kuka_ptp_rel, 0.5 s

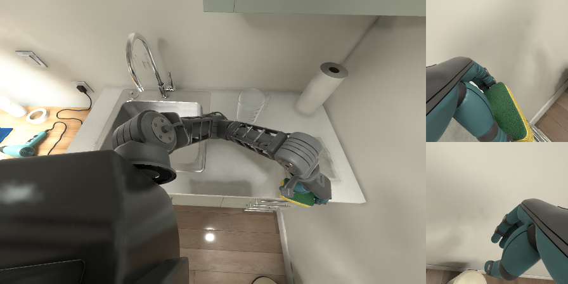R joints 91 50 -89 118 -125 96 -84, 528 -198 1069, 0 0 -100, 87 -49 0, 30, tips 15 24 124, 21 69 125, 4 69 125, -12 70 122. L joints 32 36 -31 132 41 -95 27, 454 125 1036, 0 0 -100, -89 45 0, 84, tips 16 8 124, 21 -90 125, 4 -92 125, -13 -87 121. Torso joints 455. Base. Head 84 60. Camera 167 66 1523, 5 50 -86, 99 -11 0

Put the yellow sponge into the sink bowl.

R: PTP_REL {A1 0.00, A2 0.08, A3 -0.01, A4 0.10, A5 0.01, A6 0.02, A7 0.00}
R: GRIP(29.7)
L: PTP_REL {A1 -0.09, A2 -0.01, A3 -0.06, A4 0.12, A5 -0.07, A6 -0.01, A7 0.10}
L: GRIP(68.5)
SET_base({forward -9.0, left 1.8, turn_left 15.45})
